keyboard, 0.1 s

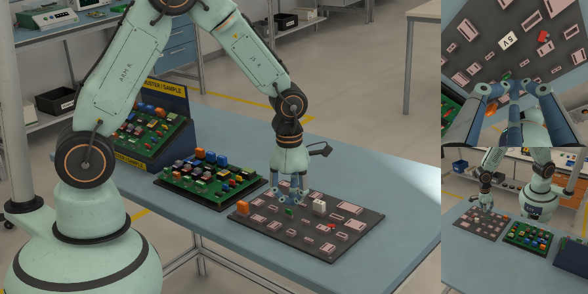R 106 680 1119, -1 100 0, -34 -1 -94, 0, tips 0 -7 145, 5 3 144, -6 3 144. Base. Camera 740, -4 43 90, 100 9 0

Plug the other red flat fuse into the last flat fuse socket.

> a10 w7 q9
